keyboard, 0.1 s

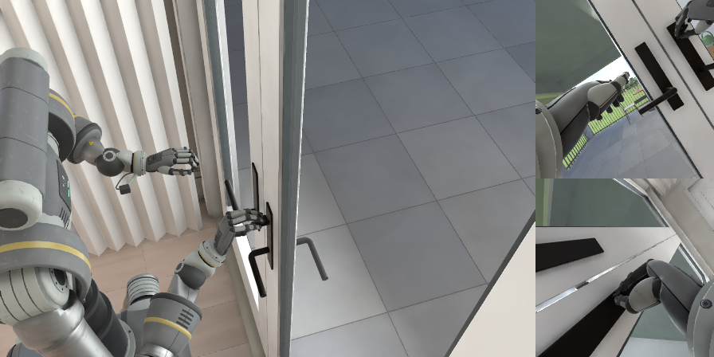R -32 1037 720, 96 -1 28, -10 -94 33, 2, tips 13 30 104, 18 44 105, 2 46 105, -11 47 102, -23 42 92. L -217 1128 917, 70 71 -5, -71 68 -18, 0, tips 54 -80 67, 20 -68 88, 4 -70 93, -11 -66 89, -27 -57 77. Camera 2103, -1 78 63, 100 1 0

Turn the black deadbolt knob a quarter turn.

R> r2 i7 j2 x2
